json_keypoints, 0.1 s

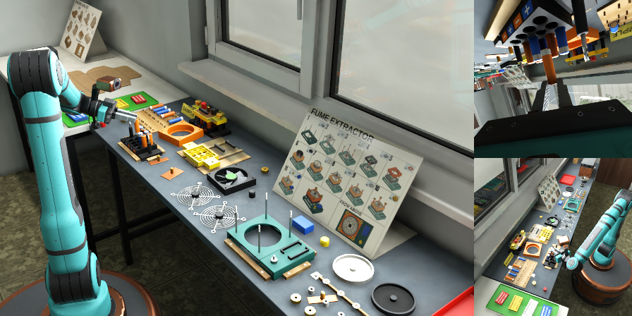R 340 508 125, 90 -31 -30, 32 95 0, 17. Base. Camera 180 -1197 894, 27 83 -49, 95 -32 -2
{"arm": {"points": [232.3, 544.9, 161.2, 334.5, 490.5, 124.6, 346.4, 525.3, 124.6]}, "base": [0.0, 0.0, 0.000]}

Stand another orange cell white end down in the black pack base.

{"arm": {"points": [231.4, 545.0, 136.5, 336.3, 498.5, 99.7, 342.7, 517.5, 99.7]}, "base": [-0.1, 0.1, 0.000]}
